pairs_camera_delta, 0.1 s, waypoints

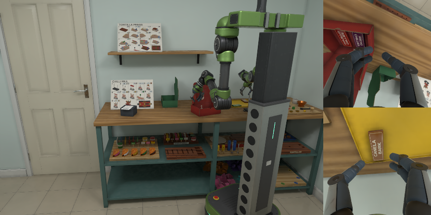R 894 -145 2364, -1 87 49, -100 3 -6, 55, tips 0 -37 145, 12 36 147, -12 35 147. L 294 -65 1888, -1 76 65, -94 22 -27, 20, tips 0 19 146, 12 -18 146, -12 -17 146. Base. Camera 1542, -1 -95 -30

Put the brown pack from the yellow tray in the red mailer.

R: position x=-1 y=+48 z=+14 rotation rx=+0.2 ry=-0.9 rz=+0.0 thumb thumb_x=+0 thumb_y=+1 thumb_z=+0 index index_x=+0 index_y=+0 index_z=+0 middle middle_x=+0 middle_y=+1 middle_z=+0 | L: position x=+0 y=+0 z=+0 rotation rx=+0.1 ry=+0.0 rz=+0.1 thumb thumb_x=+0 thumb_y=+0 thumb_z=+0 index index_x=+0 index_y=+1 index_z=+0 middle middle_x=+0 middle_y=+0 middle_z=+1 | base forward=+0 left=-1 turn_left=+0.0
